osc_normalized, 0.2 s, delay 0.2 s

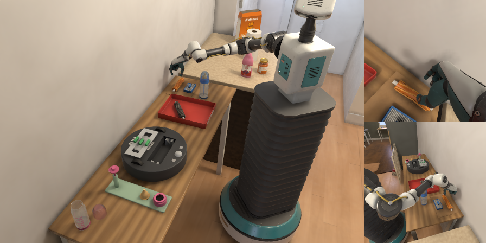R 435 -608 112, 3 -1 -100, 83 -55 3, 28, tips 15 17 124, 15 77 125, 6 44 74, -10 40 66, -21 39 60. Base. Camera 937 1092 1126, -24 -74 -62, -95 30 1

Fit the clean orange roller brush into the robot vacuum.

[-0.010, -0.014, -0.023, 0.003, 0.007, -0.009, 0.41, 0.000, 0.000, 0.000, 0.000, 0.000, 0.000, 0.000, 0.000, 0.000, 0.000, 0.000, 0.000, 0.000, 0.000, 0.000, 0.000, 0.000, 0.000]
